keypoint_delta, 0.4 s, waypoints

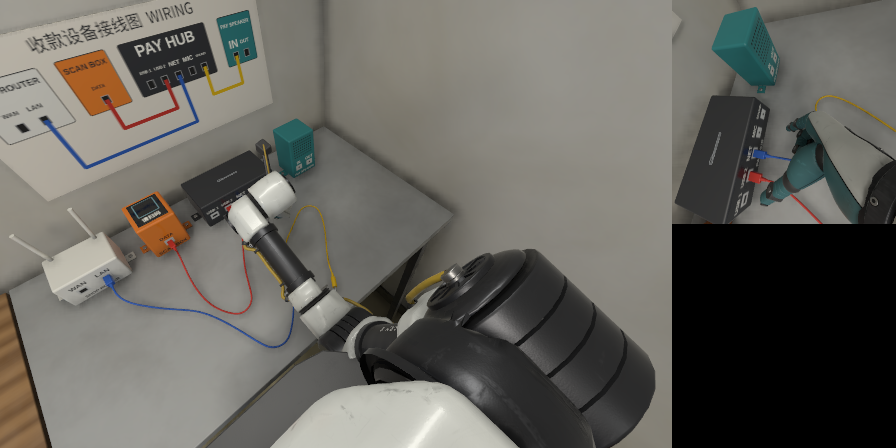R -196 587 523, -74 61 28, 64 52 57, 71, tips 15 -12 123, 15 104 124, 7 44 74, -10 41 66, -22 39 59. Base. Head -43 52. Camera 662, 1 79 61, 100 -1 0

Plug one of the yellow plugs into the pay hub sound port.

R513486509526532458482504446t500518498i500487501m500500500l500500500 B500500500 E502499
